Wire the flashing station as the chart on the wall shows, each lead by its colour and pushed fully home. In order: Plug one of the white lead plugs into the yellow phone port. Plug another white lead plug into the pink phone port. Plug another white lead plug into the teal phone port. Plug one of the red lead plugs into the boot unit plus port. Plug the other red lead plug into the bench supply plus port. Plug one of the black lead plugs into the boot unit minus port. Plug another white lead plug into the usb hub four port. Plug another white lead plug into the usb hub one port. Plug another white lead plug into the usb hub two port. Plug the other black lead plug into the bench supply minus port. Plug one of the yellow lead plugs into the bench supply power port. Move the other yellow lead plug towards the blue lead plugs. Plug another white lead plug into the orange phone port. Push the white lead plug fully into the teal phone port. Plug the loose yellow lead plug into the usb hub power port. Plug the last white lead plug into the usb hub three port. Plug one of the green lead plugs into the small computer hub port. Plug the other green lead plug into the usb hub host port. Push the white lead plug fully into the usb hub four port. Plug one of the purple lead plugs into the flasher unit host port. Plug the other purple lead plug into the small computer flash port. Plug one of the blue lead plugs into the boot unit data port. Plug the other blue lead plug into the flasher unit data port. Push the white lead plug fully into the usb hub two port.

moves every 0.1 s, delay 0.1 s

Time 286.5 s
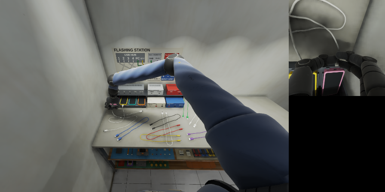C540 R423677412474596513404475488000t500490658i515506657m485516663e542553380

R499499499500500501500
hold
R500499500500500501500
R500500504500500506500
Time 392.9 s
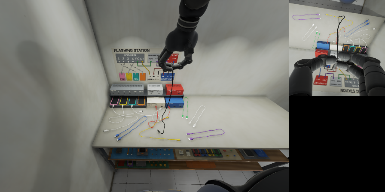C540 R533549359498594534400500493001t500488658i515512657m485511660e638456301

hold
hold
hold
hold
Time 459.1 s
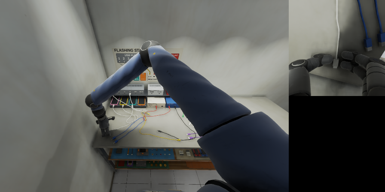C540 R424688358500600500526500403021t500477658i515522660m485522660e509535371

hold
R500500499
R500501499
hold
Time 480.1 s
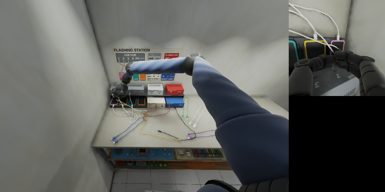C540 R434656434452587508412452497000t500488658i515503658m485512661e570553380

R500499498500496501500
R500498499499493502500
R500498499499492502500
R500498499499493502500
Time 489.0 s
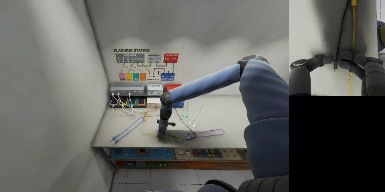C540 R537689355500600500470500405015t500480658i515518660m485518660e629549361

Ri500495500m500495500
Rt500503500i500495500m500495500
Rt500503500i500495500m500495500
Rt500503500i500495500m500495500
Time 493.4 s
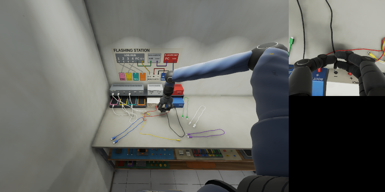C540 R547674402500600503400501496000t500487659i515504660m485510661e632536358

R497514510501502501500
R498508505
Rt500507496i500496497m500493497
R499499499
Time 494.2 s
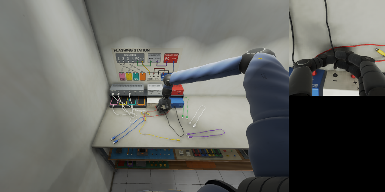C540 R546682407500600503400500498000t500487659i515504660m485510661e629541361

R498499508504497500500
R499500506
R499501504
R499501503t500506497i500496498m500494498
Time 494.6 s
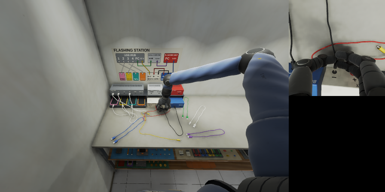C540 R546682410500600508400500495000t500487659i515505660m485510661e628541361

R499501502
hold
Rt500507496m500493497
Rt500508495i500495497m500493496
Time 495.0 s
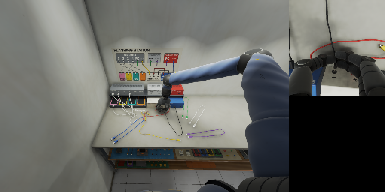C540 R546683412500600508400500495000t500487659i515505660m485510661e628542361

hold
hold
R499499501t500506496i500497498m500494497
R499500502t500504498i500498499m500496498
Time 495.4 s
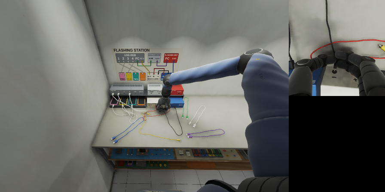C540 R546683412500600508400500495000t500487659i515504660m485510661e628542361

R499500502
R499500501
R499500501
R500499501
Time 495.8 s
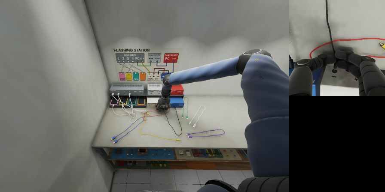C540 R546684413500600508400500495000t500487660i515505660m485510661e627542362

R500498501
R499498501
hold
hold
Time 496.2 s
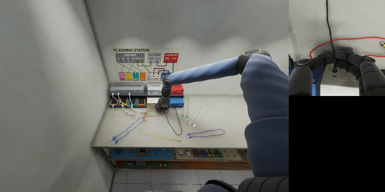C540 R546684414500600508400500495000t500487660i515505660m485510661e627542362

Rt500505497i500497498m500494498
Rt500506496m500494497
R499498500
R499498502
R499498503i500496497
R500498504t500507496m500493497e496498502
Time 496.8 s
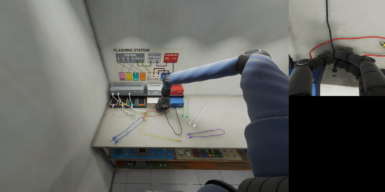C540 R546684414500600508400500495000t500487659i515505660m485510661e627543362

R500498504t500508495i500495497m500492496e496498502
R499499504t500509495i500494497e497502502
R499499504
R499499505i500494496
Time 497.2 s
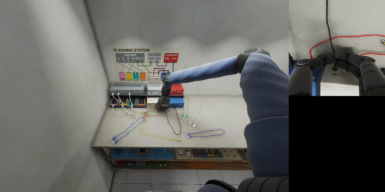C540 R546684416500600508400500495000t500487659i515504660m485510661e626542363

R499499506t500510494m500491495
R499498507i500494496
R499498507i500493496m500490495
hold
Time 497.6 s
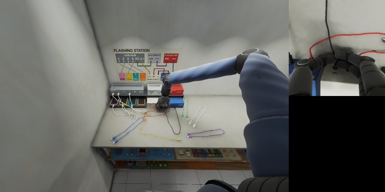C540 R546684417500600508400500495000t500488659i515504660m485510661e625542363

hold
R499499502
R499499501i500494496
R499498500t500506495i500499497m500495496
Rt500498498i500508499m500503498
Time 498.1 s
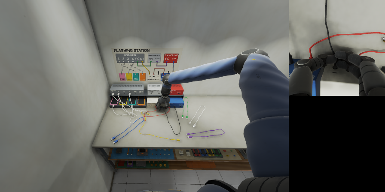C540 R546684417500600508400500495000t500487659i515504660m485510661e625542363

Rt500493499i500514500m500509499
Rt500492500i500514501m500509500
Rt500493501m500507501
R499499499t500497501i500504501m500503501
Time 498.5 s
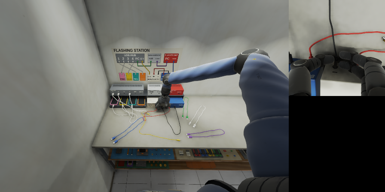C540 R546684417500600508400500495014t500480658i515517660m485518660e625542363

hold
Rt500501500
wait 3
R499486495
R499474488
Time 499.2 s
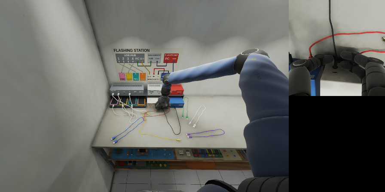C540 R546684417500600508400500495017t500480659i515519660m485519660e625542363

R500470473500502500500e514486490
R502474458499507500500e518487487
R505482449499518500500e520495486
R508490446498528500500t500496500i500504500m500504500e519504487
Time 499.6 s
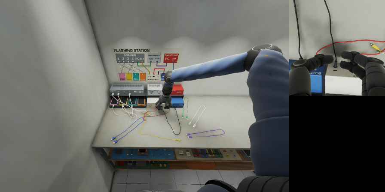C540 R546673406500600508400500499017t500480659i515519660m485519660e632536358

R509495447497534500500e518505488
R510498448497537501500t500496500e518506487
R510498448497538501500
R510497448497537501500
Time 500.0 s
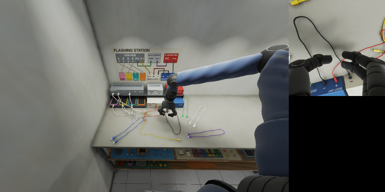C540 R550670384502600506411499546024t500476659i515523660m485523660e640536352

R510497448498537501500e520508484
R510498448498537501500e521506483
R510503449498534501500e520510483
R510509451498530501500e522515482
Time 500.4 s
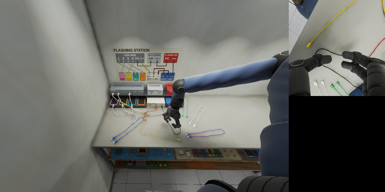C540 R555669361502600502450499587026t500475659i515523660m485523660e649539345

R509514458499524501500e519517484
R507516466500517501500e515515487
R505515475499511501500
R504511482499507500500
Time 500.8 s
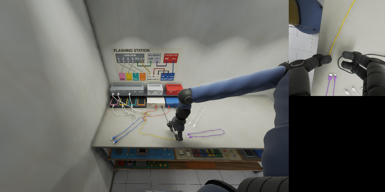C540 R559675343500600501485499599026t500475659i515523660m485523660e656546340

R501506491
R499501497
hold
hold
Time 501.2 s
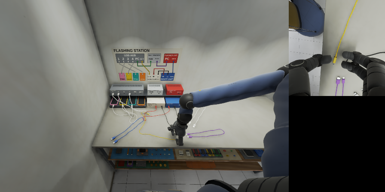C540 R560679339500600500492500600026t500475659i515523660m485523660e657549339

hold
R503505498t500505500i500495500m500495500
R506512498500501500500t500504499i500498499m500498499
R506516498t500506498i500496498m500496498
R504516498t500500499i500499499m500499499
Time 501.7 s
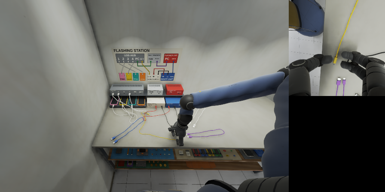C540 R562682339500600500492500600020t500478658i515521660m485521660e658551338

R501514498t500503499i500496499m500496499
R499510499t500505497i500494498m500494498
Rt500500501i500500501m500500501e506510494
R500500499t500502500i500498500m500498500
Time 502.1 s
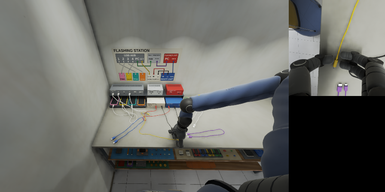C540 R563689338501600500492500600012t500482656i515517658m485517658e658555338

Rt500497503i500503502m500502502
Rt500502501i500497501m500497501
Rt500504501i500496501m500496501
hold
